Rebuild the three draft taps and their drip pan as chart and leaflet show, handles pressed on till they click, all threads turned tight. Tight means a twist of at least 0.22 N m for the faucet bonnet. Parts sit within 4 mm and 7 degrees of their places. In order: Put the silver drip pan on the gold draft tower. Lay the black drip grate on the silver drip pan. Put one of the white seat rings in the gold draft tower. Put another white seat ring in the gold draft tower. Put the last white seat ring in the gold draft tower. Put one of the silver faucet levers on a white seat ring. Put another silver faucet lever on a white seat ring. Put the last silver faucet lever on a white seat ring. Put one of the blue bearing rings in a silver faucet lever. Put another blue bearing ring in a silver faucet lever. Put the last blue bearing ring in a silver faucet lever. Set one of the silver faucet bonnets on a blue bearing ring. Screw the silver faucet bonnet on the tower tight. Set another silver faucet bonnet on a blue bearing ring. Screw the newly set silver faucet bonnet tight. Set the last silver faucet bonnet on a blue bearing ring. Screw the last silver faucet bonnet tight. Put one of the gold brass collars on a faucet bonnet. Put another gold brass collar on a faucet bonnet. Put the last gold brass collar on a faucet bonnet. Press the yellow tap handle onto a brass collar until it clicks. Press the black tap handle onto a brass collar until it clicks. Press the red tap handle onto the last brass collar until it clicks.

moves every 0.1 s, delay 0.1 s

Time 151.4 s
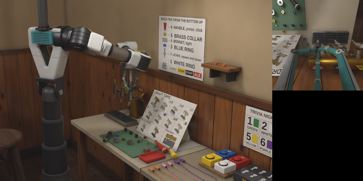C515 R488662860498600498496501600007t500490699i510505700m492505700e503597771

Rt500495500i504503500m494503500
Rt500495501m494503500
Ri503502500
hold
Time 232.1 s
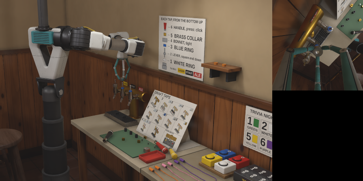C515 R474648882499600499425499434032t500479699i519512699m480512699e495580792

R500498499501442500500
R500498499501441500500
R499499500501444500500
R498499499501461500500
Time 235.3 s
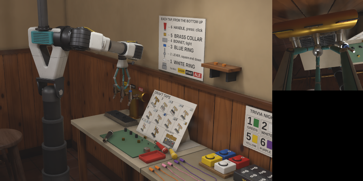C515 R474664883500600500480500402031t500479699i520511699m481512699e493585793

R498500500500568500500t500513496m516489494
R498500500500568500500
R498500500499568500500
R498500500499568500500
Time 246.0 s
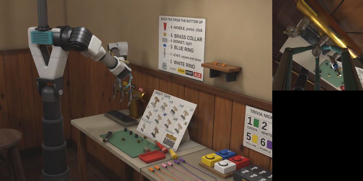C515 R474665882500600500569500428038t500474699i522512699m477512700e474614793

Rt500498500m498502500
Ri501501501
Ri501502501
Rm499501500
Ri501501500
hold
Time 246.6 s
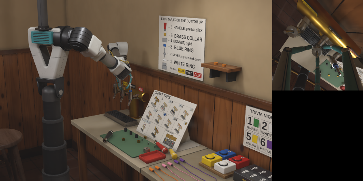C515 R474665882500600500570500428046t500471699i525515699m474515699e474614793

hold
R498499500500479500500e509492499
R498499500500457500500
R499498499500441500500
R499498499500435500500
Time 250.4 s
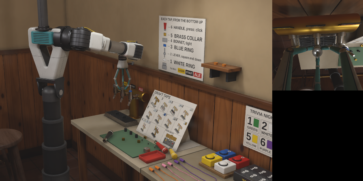C515 R474665882500600499499499400032t500477699i519511699m480512699e493585793

R498498499500533500500e499501501
R499498499500551499500
R499498499500561499500
R499499500500565499500
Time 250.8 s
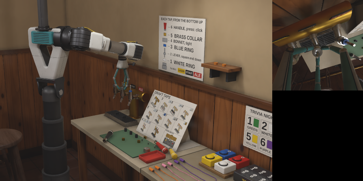C515 R474665882500600499460499408032t500477699i519510699m480512699e493586793

R499499500500566500500
R499499500500567500500e497508500
R499498499500566500500i488494496m511490496
R499498499500566499500
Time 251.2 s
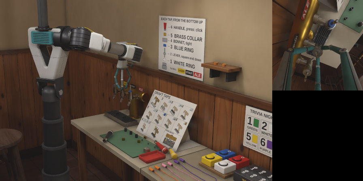C515 R474665882500600500407500463032t500478699i519511699m480513699e492589792

R499499500500566500500t500510497i486493495m512488495
R499499500500567500500t500509497i488494496m510489496
R499499500500567500500i487493496m511489496
R499498500500566499500t500510497i485492495m513488495e495508501
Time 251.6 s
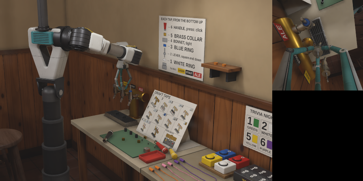C515 R474665882499600500408499540032t500478699i519511699m480512699e491593792

R500498500500566499500t500512497i483491495m515487495
R500498500500566499500t500513497i482491494m516487494
R500498500500567500500m515487494
R500499499500567500500
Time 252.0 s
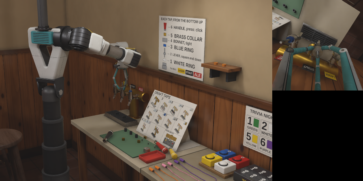C515 R474665883500600500463500593032t500478699i519511699m481512699e489596792

R500499499500566500500t500513496e493511501
R500499499500566499500
R500498499499566499500
R500499499500567500500
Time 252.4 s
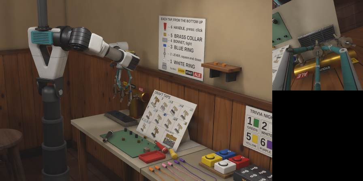C515 R474665883500600500540500592032t500477699i519511699m481512699e487600791

R500499498500567500500e491513501
R500498498500566499500
R500498498499566499500
R500499498499566500500
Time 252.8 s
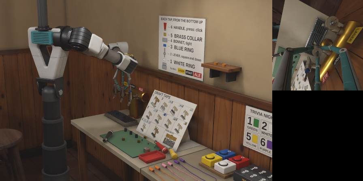C515 R474665883500600500593500537032t500477699i519511699m480511699e484605792

R499499498500567500500
R499499498500566499500e486513503
R499498498500566499500
R499498498499554499500t500507498i491496497m507494497
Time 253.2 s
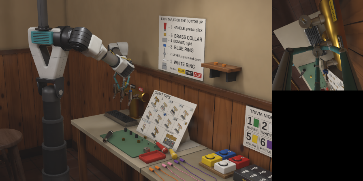C515 R474665883500600500592500460032t500477699i518510699m480510699e479611792

R499498498500534500500t500501500i501500500m501500500
R498498499t500499500i501501500m499501500
Rt500499500i502501500m499501500
Rt500499500i501502500m498501500
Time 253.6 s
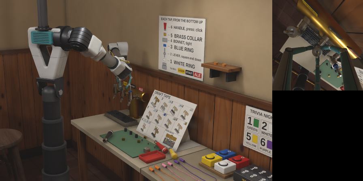C515 R474665882499600500569501428035t500474699i520511699m479512699e475614793

Rt500498500i502502500m498501500
Rt500496500i504503500m496502500
Rt500496500i504503500m497502500
Rt500498500i503502500
Rm499501500
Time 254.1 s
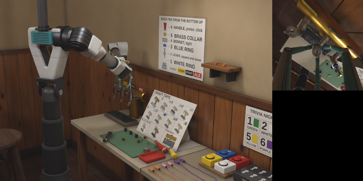C515 R474665882500600500569500428044t500470699i524514699m475514699e475614793

hold
hold
R499499499500478500500
R499499499500457500500
R499499499500441500500e517483499
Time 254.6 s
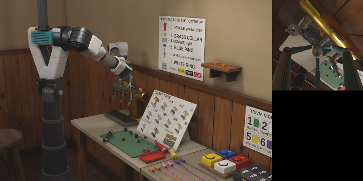C515 R474665882500600500578500437046t500470699i525515699m474514699e475613793

R498498500500436500500
R499498500500435500500
R498499500500435500500
R499499499500435500500
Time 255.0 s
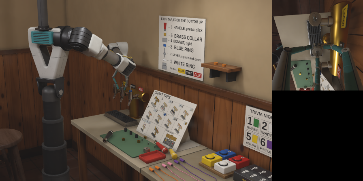C515 R474665883500600499600500507046t500470699i525515699m474515699e481608792

R498498499500434501500e513484499
R499498499500434501500
R499498499500434501500
R499499499500434500500
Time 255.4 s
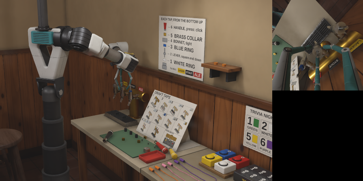C515 R474665882500600499566500575046t500470699i525515699m474515699e485603792

R499498500501435500500
R498499499500435500500e509485500
R498498499500435500500
R498498499500434500500
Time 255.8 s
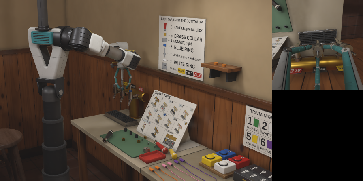C515 R474665882500600500494500600046t500470699i525515699m474515699e488599792

R499499500500434501500
R499499500500434501500
R499499500500434500500
R498498500500434500500
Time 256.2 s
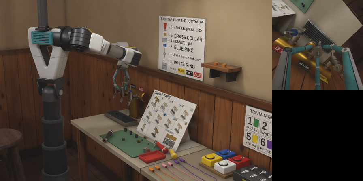C515 R474665883500600500425500566046t500470699i525515699m474515699e490595792

R498499499500434500500e504487501
R498498499500435500500
R499498499500435500500
R499499499500435500500
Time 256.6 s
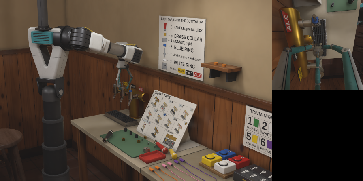C515 R474665882500600499400500494046t500470699i525515699m474515699e491590792

R499499499501434500500
R498499499500434500500
R499499499500434500500t500502500i498499500m502499500
R498498500500434500500t500505500i496498500m504498500e502489502
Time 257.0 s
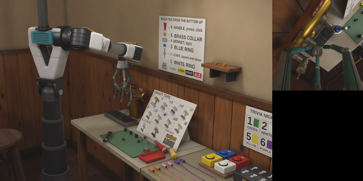C515 R474665882500600499433500426046t500470699i525515699m474515699e493588792

R498498500500438500500
R498498499500456500500t500505500i496498500m504498500
Rt500504500i496497500m504498500
Rt500505500m504498500
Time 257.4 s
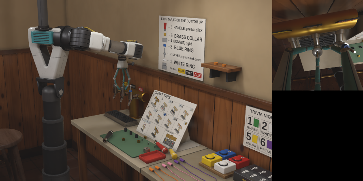C515 R474665882500600499491499400036t500476699i521512699m478512699e493585793

R499499499500498500500t500499500i496498500m500501500
Rt500506498i493496498m508496498
Rt500519493i478487491m524487491
Rt500525491i472483488m531482487
hold
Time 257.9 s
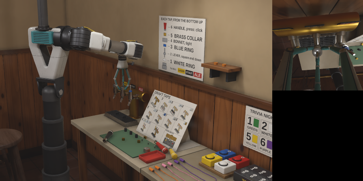C515 R474665882500600499495499400031t500478699i517511699m480511699e493584793

R498498499500512500500t500522493
R498498499500534500500
R499499499500554500500
R499499499500565500500
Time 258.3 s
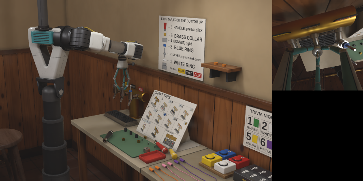C515 R474665882500600499473499404030t500478698i518510699m481512699e493585793

R499499499500569499500e498508499
R499499499500569499500
R499498500500570499500
R499498500500570500500i472485488m528481488
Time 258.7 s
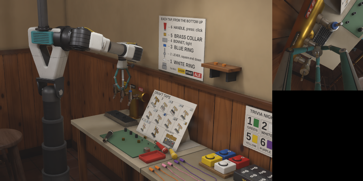C515 R474665882500600500412500453030t500478698i518510699m481512699e492588792

R499499500500570500500
R499499500500569499500t500525491i468482485m531478485e496508500
R499499500500569499500t500528490i464480483m535476483
R500499500500570499500t500531488i460478480m538474480
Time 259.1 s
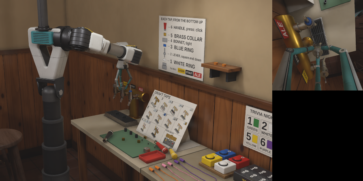C515 R474666882500600500406500533030t500479698i518511699m481512699e491592792

R500498500500570500500
R500498500500570500500
R500498500500570499500t500530489
R500498500500570499500e494510501
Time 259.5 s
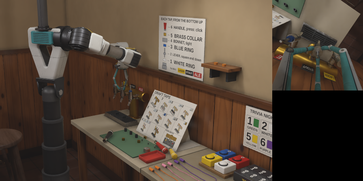C515 R474666882499600500460500592030t500479698i518510699m482512699e489596792

R500498499500570499500
R500498499500570500500i458481480m536472481
R499499499500557500500i457483480m533471481
R498498499500536500500i454486480m530468482
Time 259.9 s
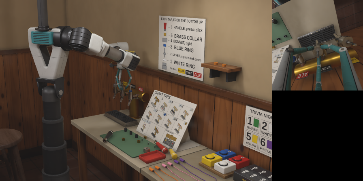C515 R474666882500600500540500592030t500479698i522506699m487515698e487600791

R498498500i452488479m527467482
Ri451490479m526465482
hold
Ri451491479m526463482
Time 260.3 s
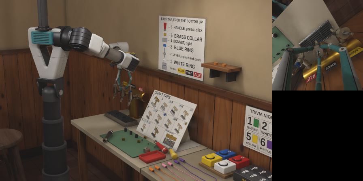C515 R474666882499600500558500582030t500478698i523505699m487515698e486602791

R498498500500502499500t501531489i450492479m525462481
R498498500500509499500
R498498500500515500500t501531489i450493479m525461481
R499498500500515500500
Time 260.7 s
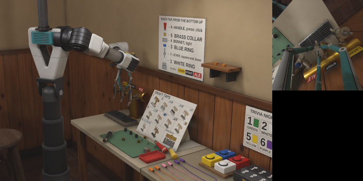C515 R474666882500600500561500579030t500478698i522506699m486514698e486602791

Rt501531488i449494478m525460480
hold
Rt501531488i449495478m524458480
Rt501531489i448496478
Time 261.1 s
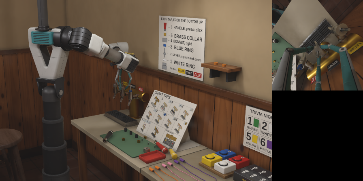C515 R474666882500600500568500573030t500478698i521507699m485514698e485603791

Rt501531489m524458480
Rt501516495i473494491m516481492
Rt500500499i501499500m502502500
R499499499t500499500m501502500
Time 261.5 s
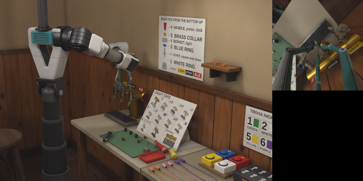C515 R474666883500600500568500573031t500477698i521507699m483512699e485603791

Rt500499500i501501500m500502500
Rt500499500i500502500m499501500
Rt500498500i501502500m498501500
Rt500493500i505506500m491503500
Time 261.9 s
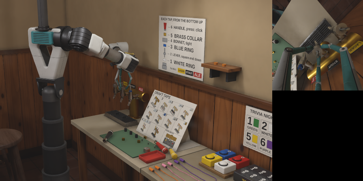C515 R474665883500600500569500572036t500475698i524508699m483515699e485603791

Rt500493501i504507500m491501500
Rt500496501i502506500
hold
R498489499
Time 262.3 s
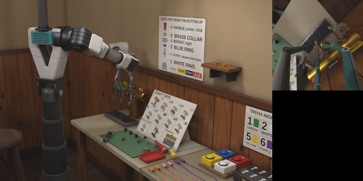C515 R474666882500600500570500572050t500468699i528515699m474516699e485603791

R498471499
R497457496e509481503
R494452489500499500500e516475498
R489464475t500499500i501501500m498500500e526474486
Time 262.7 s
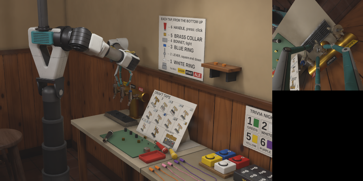C515 R474656882500600500570500572050t500468699i527515699m474516699e487601792

R483483458499498500500e532483472
R483502444499497500500e532497460
R489513437499496501500
R499519436499496501500
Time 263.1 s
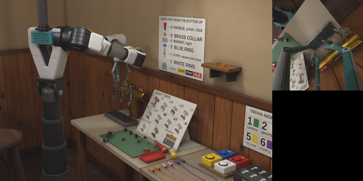C515 R469651868501600500567499574052t500468699i528516699m472516699e496595784

R508521437499497501500
R514523439499497500500
R517524439499497500500
R518524440499497500500
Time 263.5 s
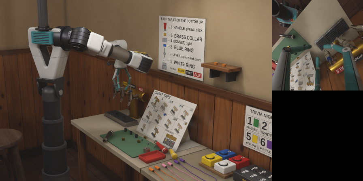C515 R472659846500600500565500576052t500467699i528516699m472516699e505598764

R519524440499497500500
R519524440500497500500
R519524440500496500500
R519523440
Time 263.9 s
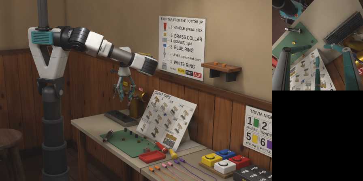C515 R479668826500600500562500579052t500467699i528516699m472516699e511598743

R519523441499497500500
R519524441499497500500
R519524441500496500500
R519524440500496500500
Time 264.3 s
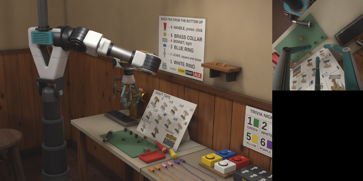C515 R486676805500600500559500581052t500467699i528516699m472516699e514592722

R519523440500497500500
R519523440500497500500
R519524441500497500500
R519524440500497500500
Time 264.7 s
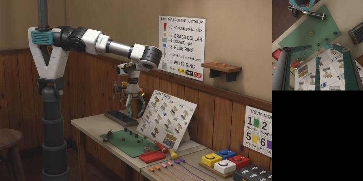C515 R493685785500600500555500583052t500467699i528516699m472516699e513580704

R520524441500497500500
R519523440500497500500
R519523440500496500500
R520523440
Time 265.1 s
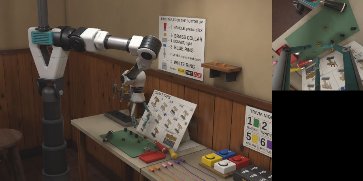C515 R500694764500600500552500585052t500467699i528516699m472516699e511566694

R520524440500497500500
R520524440500497500500
R519524440500496500500
R515519451
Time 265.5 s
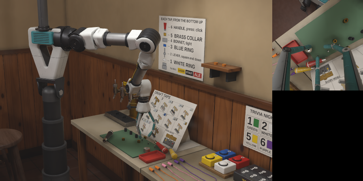C515 R508703744500600500549500587052t500467699i528516699m472516699e509557689

R508511470
hold
hold
hold
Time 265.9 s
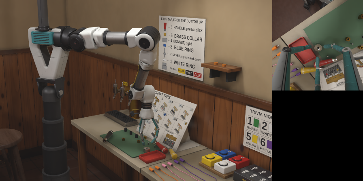C515 R511707734500600500547500588052t500467699i528516699m472516699e509554688

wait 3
R499499501
hold
R499499501
hold
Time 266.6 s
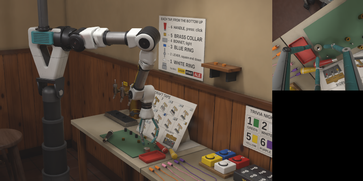C515 R511707734500600500547500588052t500467699i528516699m472516699e509554688

hold
R499516501
R500532501
R500537501
R500528500
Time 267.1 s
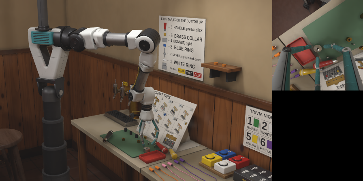C515 R511711734500600500547500588052t500467699i528516699m472516699e509559689

R499515500
R498506499
hold
Rt500503500i498499500m502499500
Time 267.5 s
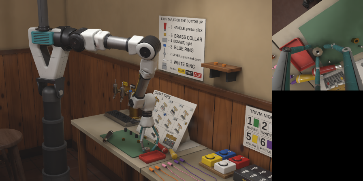C515 R512719734500600500547500588052t500467699i528516699m472516699e510565691

Rt500505500i496498500m503498500
Rt500505500i496498500
Rt500505500i496498500m503498500
Rt500505500i496498500m503498500
